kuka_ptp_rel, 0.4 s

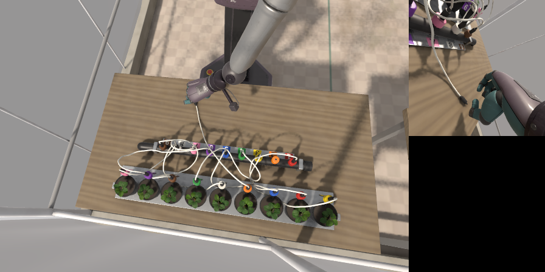R joints -23 62 -26 109 121 -27 -61, 446 -137 69, -29 -24 -92, 51 -86 6, 10, tips 17 29 106, 18 65 108, 7 44 74, -9 40 66, -22 40 60. Torso joints 799. Base. Camera 865 16 909, -30 -11 -95, -15 99 -7

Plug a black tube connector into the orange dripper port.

PTP_REL {A1 2.97, A2 2.22, A3 0.83, A4 -1.01, A5 3.25, A6 1.18, A7 -1.33}
GRIP(10.4)
